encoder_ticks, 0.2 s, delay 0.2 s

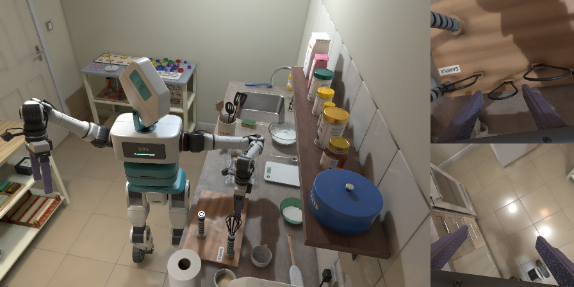R joints 154 39 -120 78 -58 97 -103, 487 -280 409, 34 0 -94, -66 -71 -25, 128. L joints 116 102 -98 122 91 -97 -83, 336 466 119, 21 0 -98, -95 23 -20, 74. Torso joints 384. Base. Camera 1213 342 1193, -79 0 -61, -3 100 4
3797,2496,681,2941,1386,3150,880,128,3373,3211,939,3434,3082,941,1099,74,384,0,0,2048

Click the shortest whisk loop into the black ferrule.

3798,2496,680,2943,1385,3149,881,128,3394,3226,885,3445,3052,973,1136,74,385,0,0,2048
